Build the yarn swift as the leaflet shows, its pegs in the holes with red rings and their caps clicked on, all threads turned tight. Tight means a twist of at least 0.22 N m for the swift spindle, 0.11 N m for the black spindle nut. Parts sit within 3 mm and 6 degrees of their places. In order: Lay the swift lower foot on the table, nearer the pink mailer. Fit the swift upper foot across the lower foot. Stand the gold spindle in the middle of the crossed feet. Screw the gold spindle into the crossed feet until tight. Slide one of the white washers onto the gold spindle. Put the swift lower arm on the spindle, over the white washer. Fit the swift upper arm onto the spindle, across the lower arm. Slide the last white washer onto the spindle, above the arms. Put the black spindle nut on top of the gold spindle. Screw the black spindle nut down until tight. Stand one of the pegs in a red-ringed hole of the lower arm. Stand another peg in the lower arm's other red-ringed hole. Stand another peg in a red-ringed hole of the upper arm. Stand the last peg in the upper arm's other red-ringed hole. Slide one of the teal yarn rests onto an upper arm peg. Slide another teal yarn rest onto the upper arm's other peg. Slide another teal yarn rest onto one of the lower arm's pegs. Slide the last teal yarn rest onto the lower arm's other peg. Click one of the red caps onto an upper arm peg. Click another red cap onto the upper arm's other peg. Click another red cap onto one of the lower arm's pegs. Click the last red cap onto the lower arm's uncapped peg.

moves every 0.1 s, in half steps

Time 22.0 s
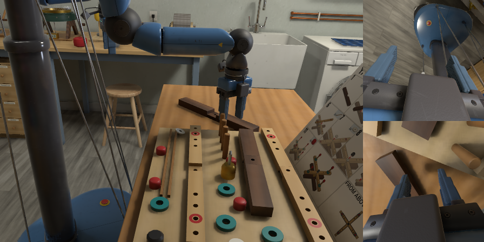C525 R544595465500600500413500450052e465528460 L432568565500600500538500407094e355508544

R510448473499506496500
R519444444498514494500
R526452420498520494500
R527466424498518494500
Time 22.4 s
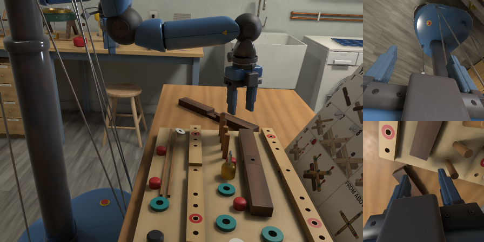C525 R549584451505600499408504461052e466528459 L432568565500600500538500407094e355508544

R523482439498514494500
R517492448499512496500
R516494447499512496500
R512494425499518496500
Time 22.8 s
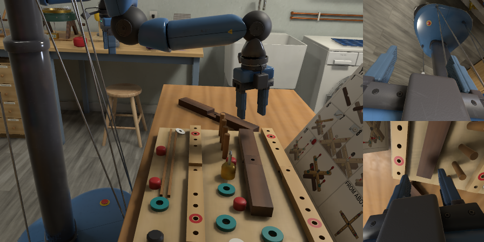C525 R553582439508600498405507470052e470527456 L432568565500600500538500407094e355508544

R505498398500526497500
R497506382503532500500
R487512379503534505500
R478516383503534508500
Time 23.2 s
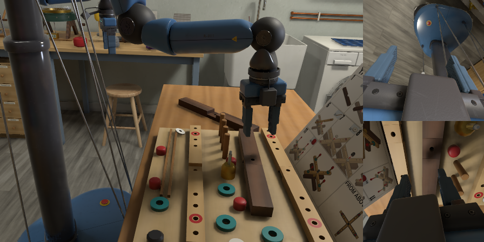C525 R552584413506600499400506494052e476525449 L432568565500600500538500407094e355508544

R472520392503530510500
R473518418501524509500
R479512446502516506500
R489506474500508503500
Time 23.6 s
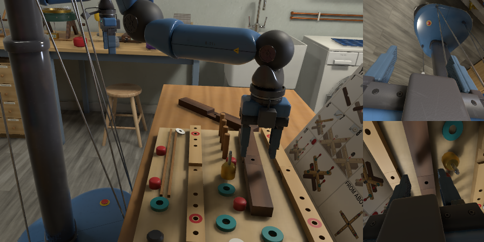C525 R547587396500600501401500510052e480522441 L432568565500600500538500407094e355508544

hold
hold
hold
R501530502
